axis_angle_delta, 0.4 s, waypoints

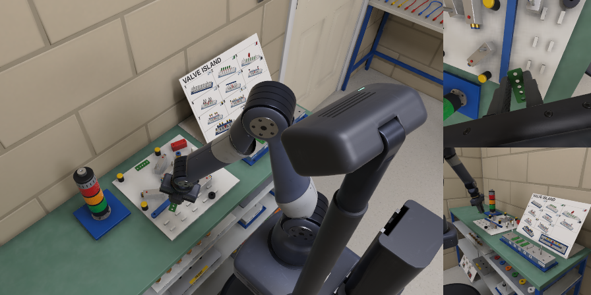R 417 159 907, 32 1 -95, -81 -51 -28, 21. Base. Camera -132 506 1904, 46 -46 -76, -71 -71 0

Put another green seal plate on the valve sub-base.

position: 0.9 -14.4 2.1; rotation: -0.31 0.29 0.91 16.7; gripper: 0.0
base: 0.0 0.0 0.0
